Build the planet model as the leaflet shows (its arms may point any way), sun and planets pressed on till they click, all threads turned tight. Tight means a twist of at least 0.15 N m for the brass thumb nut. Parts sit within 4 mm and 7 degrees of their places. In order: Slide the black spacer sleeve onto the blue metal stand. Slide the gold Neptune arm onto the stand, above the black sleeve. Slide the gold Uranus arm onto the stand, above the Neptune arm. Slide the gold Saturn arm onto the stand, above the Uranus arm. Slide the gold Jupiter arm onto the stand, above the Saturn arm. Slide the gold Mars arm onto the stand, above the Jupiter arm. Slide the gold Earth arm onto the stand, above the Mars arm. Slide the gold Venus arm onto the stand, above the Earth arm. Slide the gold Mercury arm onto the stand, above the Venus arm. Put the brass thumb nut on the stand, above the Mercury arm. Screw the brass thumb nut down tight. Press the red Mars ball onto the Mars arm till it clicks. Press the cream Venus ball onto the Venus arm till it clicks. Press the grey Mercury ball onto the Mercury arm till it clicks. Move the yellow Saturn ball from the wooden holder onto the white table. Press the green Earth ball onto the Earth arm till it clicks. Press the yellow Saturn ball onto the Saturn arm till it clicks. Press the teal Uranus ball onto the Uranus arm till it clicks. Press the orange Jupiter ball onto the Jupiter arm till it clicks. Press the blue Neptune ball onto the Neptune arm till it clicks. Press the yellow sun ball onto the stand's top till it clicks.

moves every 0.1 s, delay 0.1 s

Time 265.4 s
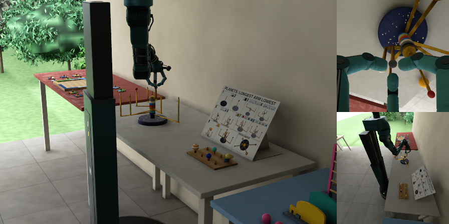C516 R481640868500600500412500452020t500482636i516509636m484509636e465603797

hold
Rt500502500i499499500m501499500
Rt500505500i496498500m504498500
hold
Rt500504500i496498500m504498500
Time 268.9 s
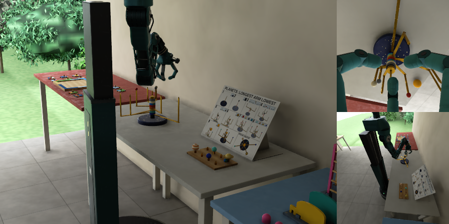C516 R497627837500600500404500471039t500472636i524514636m476514637e471611781

R524514454499509500500
R525514454499510500500
R525514454500510500500
R525514454500510499500
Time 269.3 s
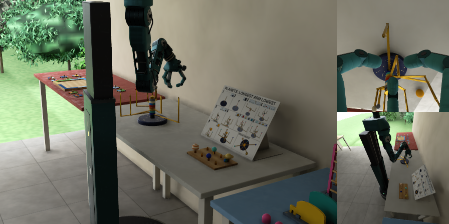C516 R508633817499600500401499485039t500472636i524514636m476514637e471615766

R525514454499510499500
R524514455499511500500
R524514455499511500500
R524514455500511499500
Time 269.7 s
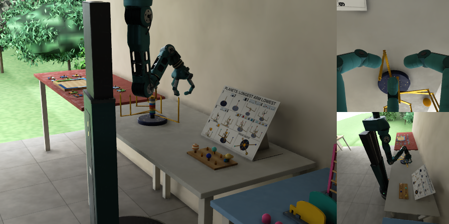C516 R517638799499600500400499499039t500472636i524514636m476514637e468616756

R525514454500511499500
R525514454499511499500
R525514454499511499500
R525514454499511499500
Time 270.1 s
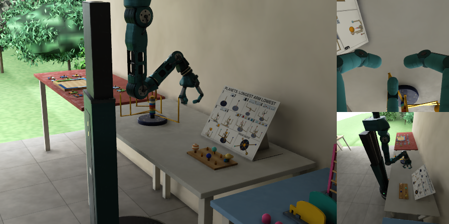C516 R527644779499600500401499515039t500472636i524514636m476514637e463617749

R525514454499511499500
R525514454499511499500
R525514454499510499500
R526514454499510499500
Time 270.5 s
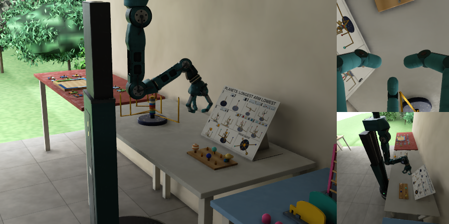C516 R537650759499600500405499531039t500472636i524514636m476514637e461617749

R526514454499510499500
R526514454499510500500
R526513454499509500500
R526513454499509499500
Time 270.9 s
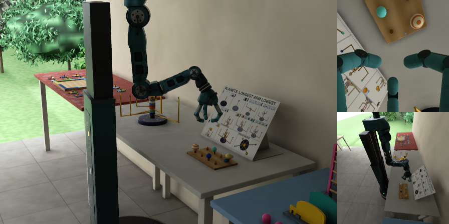C516 R548657737499600501411499546039t500472636i524514636m476514637e470616750

R526513454499508499500
R526513454499508499500
R526514454499507499500
R525516455499506500500
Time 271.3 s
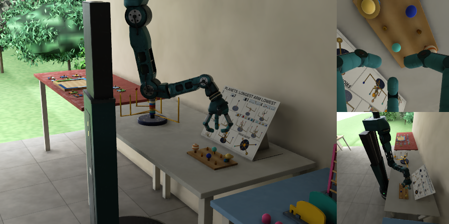C516 R559663717500600501417499556039t500472636i524514636m476514637e482615745

R523517460499506500500
R520519466499505499500
R514519476499503499500
R509517487499502499500
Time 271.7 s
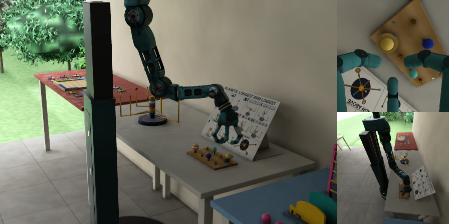C516 R566671702499600501422499562039t500472636i524514636m476514637e492611739

R504510495
hold
R501500500
hold
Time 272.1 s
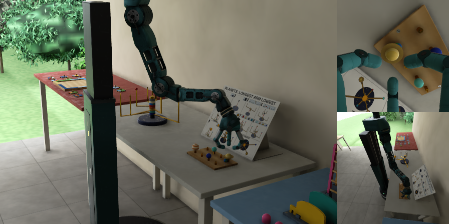C516 R567674701500600500422500563039t500472636i524514636m476514637e493611738

hold
R500506500
R500513499500501500500
R500517499
R501517500
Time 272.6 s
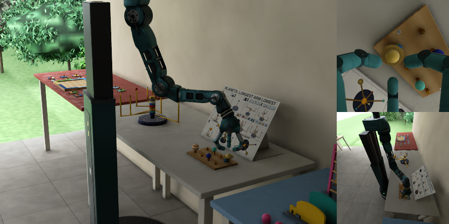C516 R567677700500600500423500564039t500472636i524514636m476514637e494611738

R500516500
R500513500
R499507500
hold
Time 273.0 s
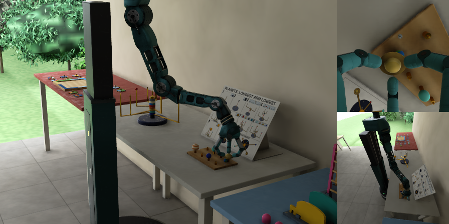C516 R567684700500600500423500564039t500472636i524514636m476514637e495610737

R500500501
hold
Rt500503500i499499500m502499500
Rt500506500i496498500m505497500
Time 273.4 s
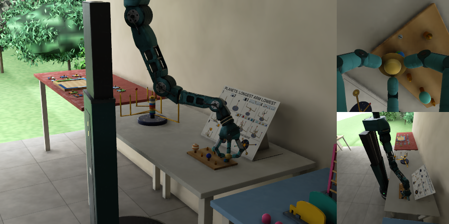C516 R567684700500600500423500564038t500472636i524514636m476514637e495610737

hold
Rt500504500i496498500m505497500
Rt500503500i496498500m505497500
Ri496498500m505497500
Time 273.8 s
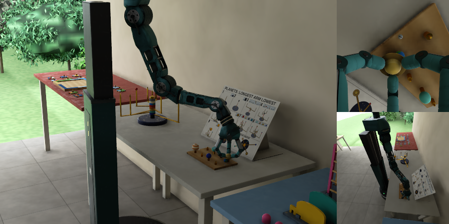C516 R567684700500600500423500564028t500478636i520512636m481511637e495610737

Rt500503500i496498500m505497500
Rt500504500i496498500m505497500
Rt500504500i496498500m500500499
Rt500500499i498499499m502499498
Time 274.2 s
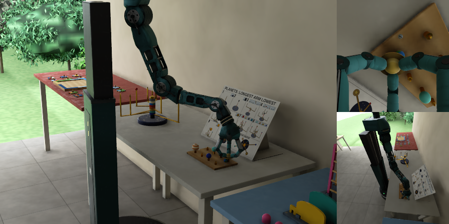C516 R567684701500600500423500564020t500481637i516510637m485509638e495610737

Rt500502497i495497496m505497495
Rt500501498i496498497m505497498
R500500500m504498498
R500494499i497498498
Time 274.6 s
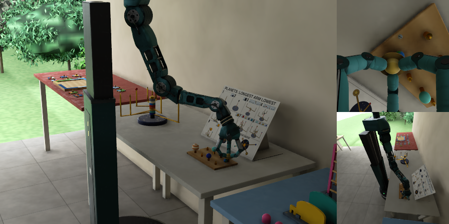C516 R567684700500600500423500564020t500481636i516509637m485509637e495610737

R500487499
R497477498500501500500
R493471497500502500500
R480477492500505500500
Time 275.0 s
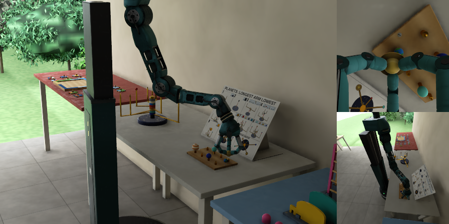C516 R566676700500600500423500564020t500481636i516509637m485509637e492611738

R466490486500509500500i496498497m505497497
R457500481500511500500t500502499
R456504480500512501500
R457506481500512501500
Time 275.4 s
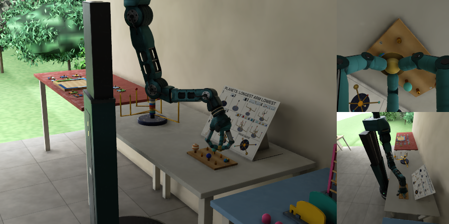C516 R552673694501600500433501574020t500481636i516509636m485509637e481614741

R457506481500512501500
R462510483500510500500t500501499i497498498m504498498
R471514487500507500500
R482516492500505501500
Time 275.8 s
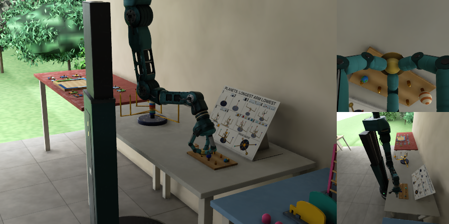C516 R536675687501600500444500583020t500481636i516509636m485509637e475616743

R491516497500503501500
R497510499
R500504500
R501500500499500500500
